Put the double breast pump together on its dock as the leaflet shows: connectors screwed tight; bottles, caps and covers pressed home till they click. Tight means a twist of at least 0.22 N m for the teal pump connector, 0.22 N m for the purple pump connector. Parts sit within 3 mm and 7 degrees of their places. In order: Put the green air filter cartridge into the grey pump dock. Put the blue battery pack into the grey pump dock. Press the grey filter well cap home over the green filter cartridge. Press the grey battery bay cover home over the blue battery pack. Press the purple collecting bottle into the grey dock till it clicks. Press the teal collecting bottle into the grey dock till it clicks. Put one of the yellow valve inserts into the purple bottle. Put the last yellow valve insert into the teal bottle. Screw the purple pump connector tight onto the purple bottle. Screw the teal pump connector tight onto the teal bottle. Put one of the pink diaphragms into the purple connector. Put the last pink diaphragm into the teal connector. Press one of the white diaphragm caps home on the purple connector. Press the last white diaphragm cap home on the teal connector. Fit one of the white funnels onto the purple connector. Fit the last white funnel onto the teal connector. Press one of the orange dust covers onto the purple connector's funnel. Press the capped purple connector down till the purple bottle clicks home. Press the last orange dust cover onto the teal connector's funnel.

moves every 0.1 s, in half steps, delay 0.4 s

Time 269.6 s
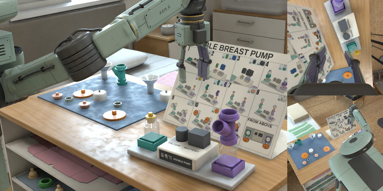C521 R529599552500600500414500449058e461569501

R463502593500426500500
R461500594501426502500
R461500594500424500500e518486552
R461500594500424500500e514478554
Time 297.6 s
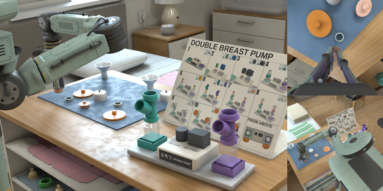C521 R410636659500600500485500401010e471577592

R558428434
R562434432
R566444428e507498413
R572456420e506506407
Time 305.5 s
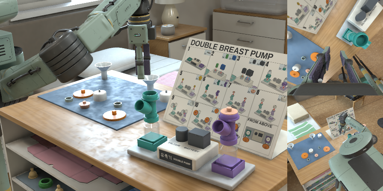C521 R492601572500600499485499401030e452566494

R428504584e543500566
R429508586502500499500
R429516586502500499503
R429530581503500501503e533496577
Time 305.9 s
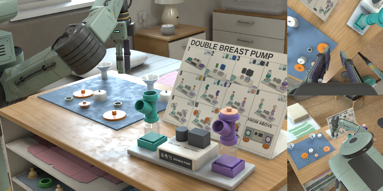C521 R476602590500600499485499401030e460565503

R436544576501500502503e541518580
R439558574e540524583
R443568568e540540583
R443574565e534540584
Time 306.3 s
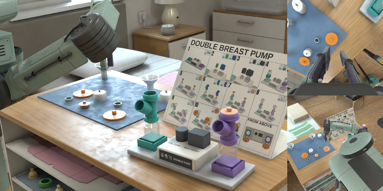C521 R461604608501600499485499401031e467562518

R447576563
R454572555
R459568548
R472562533
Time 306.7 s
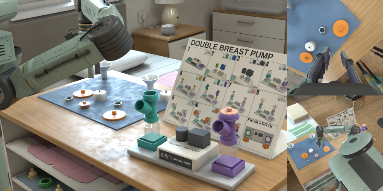C521 R448617623500600499485499401033e475566536

R483550520
R494528510
hold
hold
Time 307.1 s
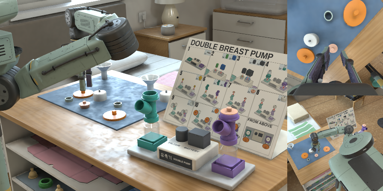C521 R438632634500600499485499401033e479571553

hold
hold
hold
hold
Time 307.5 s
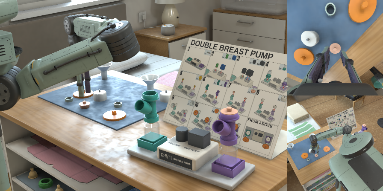C521 R437638636500600499485499401033e480574557

R500520500502498499500
R500538500
R500544500
R500536500e503512505
R500522500e501502502
hold
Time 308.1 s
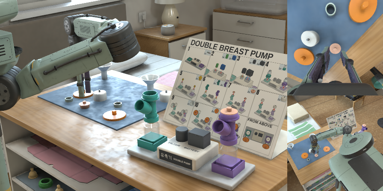C521 R437639636500600500485500401033e480575556

hold
R500500500500500500467
hold
hold
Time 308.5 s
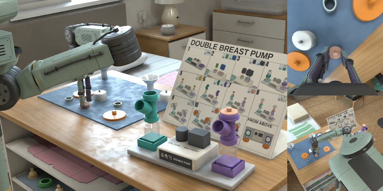C521 R437646636500600500486500401033e481578557

hold
hold
hold
hold
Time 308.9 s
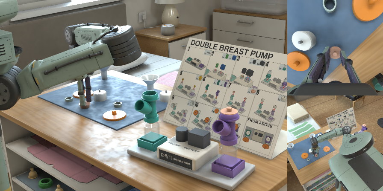C521 R437646636500600500486500401026e481577557

hold
hold
hold
R508474489
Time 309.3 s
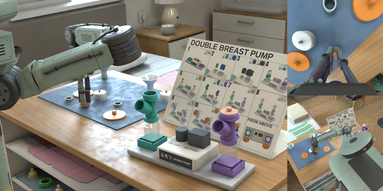C521 R437646636500600500486500401011e481577557

R519448475
R534440449
R548444428
R557450419e483494392
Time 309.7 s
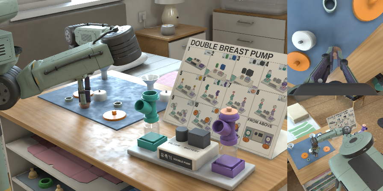C521 R437646636500600500486500401010e481577557

R561452413e476498388
R561456413e472504393
R561456413e468508399
R561456413e464510408
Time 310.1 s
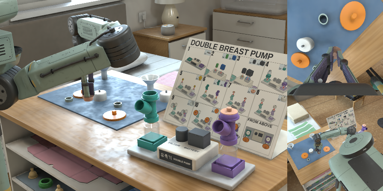C521 R443635626500600501486501401010e479575543

R563454412
R561456413e449492418
R561456413e440476423
R561454413e445486432
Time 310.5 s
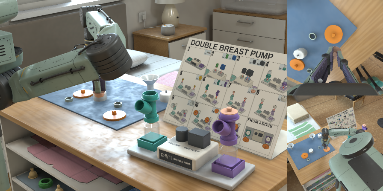C521 R456625608500600501486501401010e474576519

R562454414e446484442
R563456412e442476449
R563454412e449482457
R559456413e454482467
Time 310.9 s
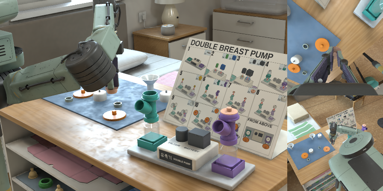C521 R469615589500600501486501401010e463575501

R560456415e453472475
R560458415e463480481
R560464415e478496484
R547488433e489508488
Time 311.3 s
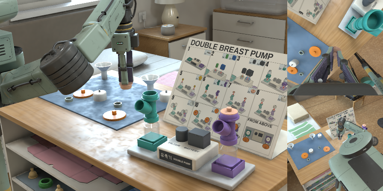C521 R482605571500600501486501401010e452572490

R532510457e486500489
R516512478e488494495
R505504493
hold
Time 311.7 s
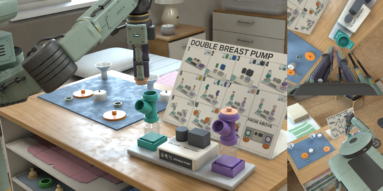C521 R495597553500600501486501401010e444569485

hold
hold
hold
hold
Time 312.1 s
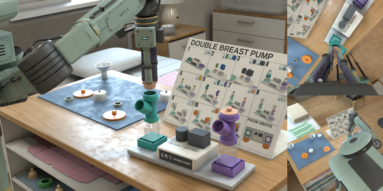C521 R499598547500600500486500401010e442569484

R499512498
R501524497
R501528497
R500524500
R500522500
R500520500
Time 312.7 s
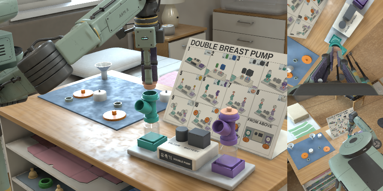C521 R499599547500600500486500401010e442569483

R500512500
hold
hold
R500502500500500500517
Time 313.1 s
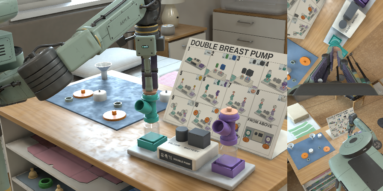C521 R499604546500600500486500401010e442572482

hold
hold
hold
hold
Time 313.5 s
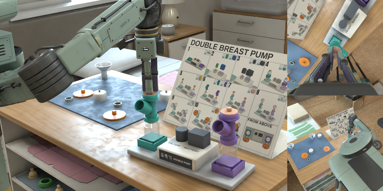C521 R499605546500600500486500401010e442573482

hold
hold
hold
R496480509
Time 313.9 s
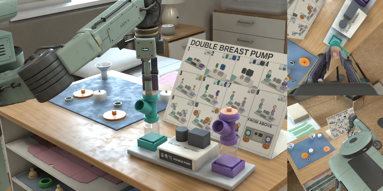C521 R499605546500600500486500401027e442573482

R489462526500500500505e504470516
R475464556e511464526
R463480582500500500509e521468532
R455494597e533478537
R455502600501500502504e542488542
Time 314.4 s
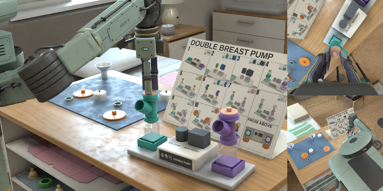C521 R499604547500600500486500401027e443572482

R455506600e552500548
R456506599500500500505e554502553
R455506600e553500560
R456506599503500501504e552500566
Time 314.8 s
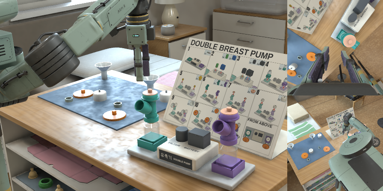C521 R492599562501600500486500401036e447566489

R456506599503500501500e547494570
R457506596500500500504e537482573
R454506598e530476579
R455506597503500501505e531488583
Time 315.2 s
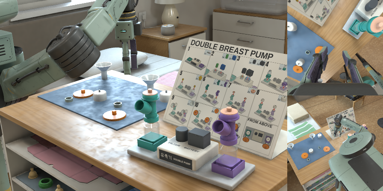C521 R482600583501600499486499401044e458565500

R457508596e534498588
R459512595503500501505e540518596
R458522593e534520597
R459536591500500500505e523510592
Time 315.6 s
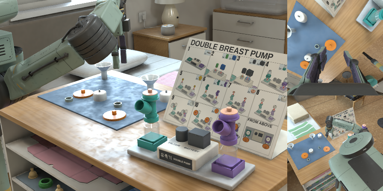C521 R472601604500600499486499401052e466561517

R462548585e515510582
R465560581502500499505e523540585
R465568576e521550581
R468572573503500501505
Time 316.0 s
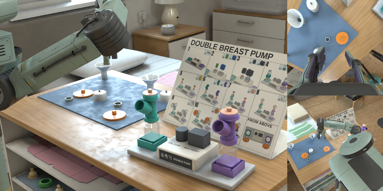C521 R463604625500600500486500401060e474563538

R474570563
R477566552
R485560537
R491548522
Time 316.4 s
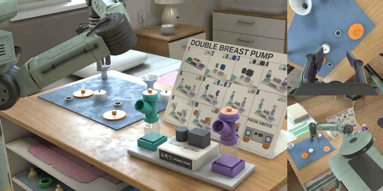C521 R455616643500600499485499401068e478569556

R497526508
R499510503
hold
hold
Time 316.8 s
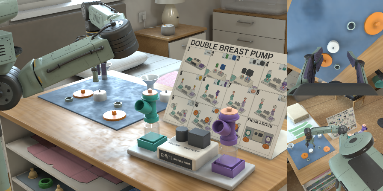C521 R450631654500600500485500401073e479576569

hold
hold
hold
R500522500e500502500
R500546500
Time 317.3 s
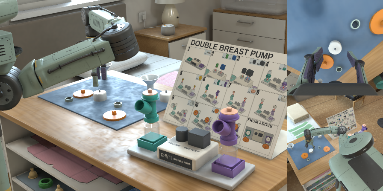C521 R449634655500600500485500401073e479578570

R500554500
R500546500
R500542500
R500538500
R500524500
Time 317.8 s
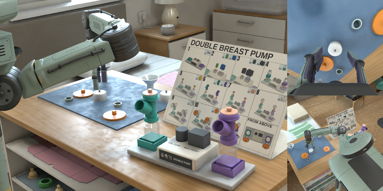C521 R449639655500600500485500401073e479579570

hold
hold
R500500500499500498468
R500500500
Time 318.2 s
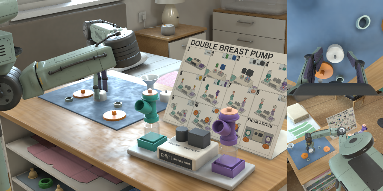C521 R450648655500600500485500401073e481584570

hold
hold
hold
hold
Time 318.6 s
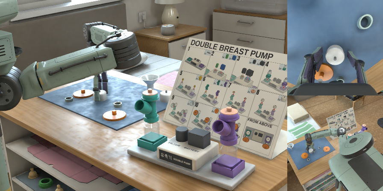C521 R450649655500600500485500401073e481584570

hold
hold
hold
hold
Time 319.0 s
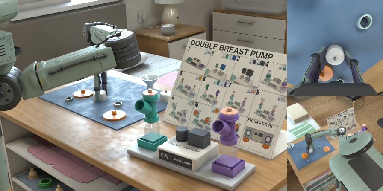C521 R450649655501600500485500401051e480584570

hold
hold
R504472491e497478490
R511442481
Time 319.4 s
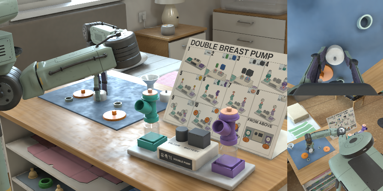C521 R450649655501600500485500401050e480584570

R526422462
R537420445
R546426432e499472420
R551434424e495474415
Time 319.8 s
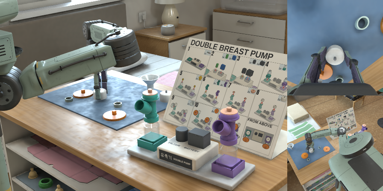C521 R450645654501600500485500401050e480583570

R555444415e494484409
R558456412e491492408
R561468408e488500407
R562474405e484506407
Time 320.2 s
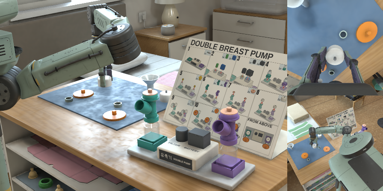C521 R458629642501600501485501401050e480576557

R563478404e480510409
R561478408e478512417
R562478407e473510422
R562478407e463490424
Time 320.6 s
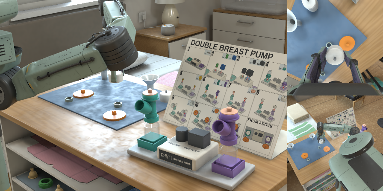C521 R471620623501600501485501401050e478574537

R562478407e454474429
R563478404e457484434
R560480406e467506445
R562478407e468504451
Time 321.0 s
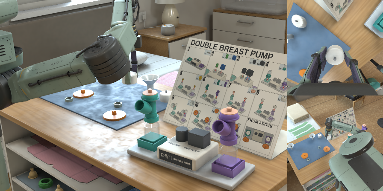C521 R484615603500600501485501401050e473576518

R562478407e458478458
R562478405e459474465
R562478405e468488469
R561478408e481502476
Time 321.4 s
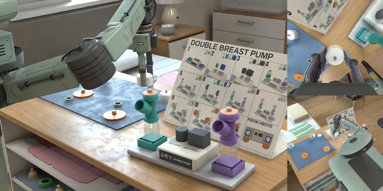C521 R497611583500600501485501401050e465574504

R564478406e486504482
R561480408e490502489
R562480407e493498495
R561478408e497496499
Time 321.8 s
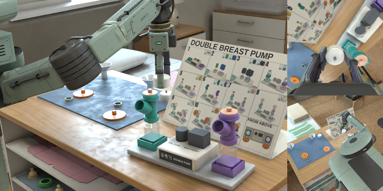C521 R510606563500600500485500401050e457572496

R561478408e503494505
R562478407e506492512
R563478409e513494520
R562478410e519490528
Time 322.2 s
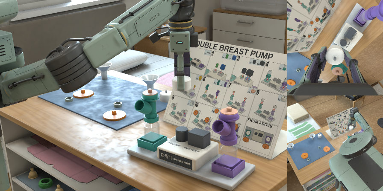C521 R523601543500600501485501401050e455572493

R561482413e525488539
R560488415e529492548
R546506436e526500538
R532520457
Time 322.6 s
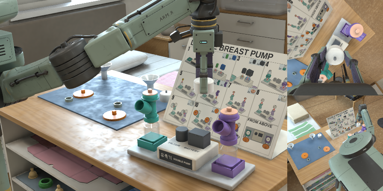C521 R536596523500600501485501401050e457571496

R517516480
R507506496
hold
R500500500499500498500
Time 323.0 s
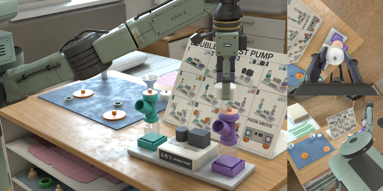C521 R547596507500600501485501401050e463569505

hold
hold
hold
R501512502501500502500
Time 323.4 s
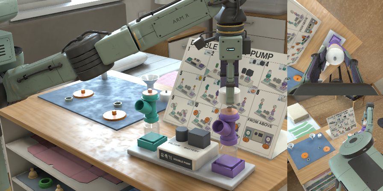C521 R548597505501600500485500401050e464570506

R501524502
R503528501
R500522500
R500522500502500499500
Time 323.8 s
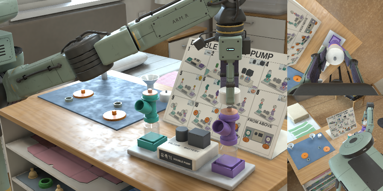C521 R548597505501600500485500401050e464570505

R500526500
R500528500
R500522500
hold
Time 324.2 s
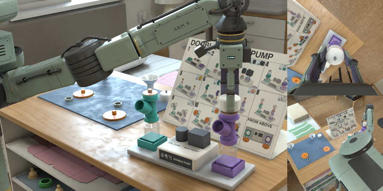C521 R548602505501600500485500401050e464573503

R500504500
hold
hold
R502508499
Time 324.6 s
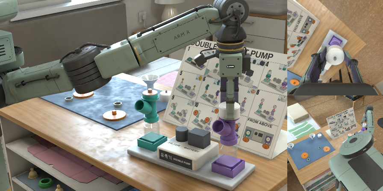C521 R548607505501600501485501401050e463576500

R502514499
R502518499
R502522499
R502524499
R502528499
R502530499
hold
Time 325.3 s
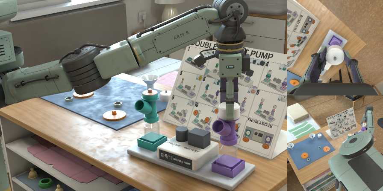C521 R548607505501600500485501401050e463577500

hold
R502520499
R501510502
R501504502
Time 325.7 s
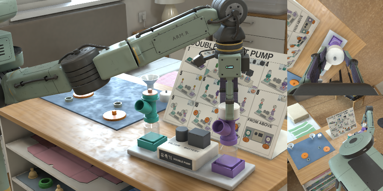C521 R548608506502600500485501401050e462577499

R501498502e496492502
R501498502502498499500e497492499
hold
hold
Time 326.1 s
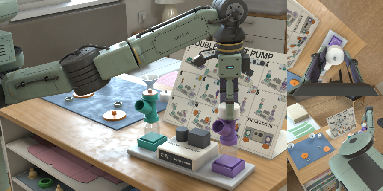C521 R548608506501600500485501401050e462577499

hold
R500494500500502500500
R501494497501502502500
R501502497501500502500
